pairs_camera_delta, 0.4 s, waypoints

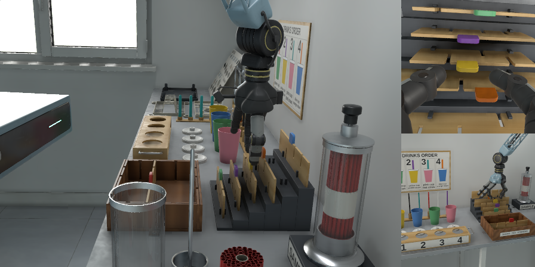R 127 41 1055, -3 95 32, -4 -32 95, 54, tips 0 -40 176, 30 125 157, 0 37 178, -30 125 157. Camera 1323, 3 -96 -28

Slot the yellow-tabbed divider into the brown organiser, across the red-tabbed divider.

position x=-1 y=+21 z=+6 grip=-32 thumb thumb_x=+0 thumb_y=+17 thumb_z=+0 index index_x=+0 index_y=+0 index_z=+0 middle middle_x=+0 middle_y=-17 middle_z=+0 ring ring_x=+0 ring_y=+0 ring_z=+0
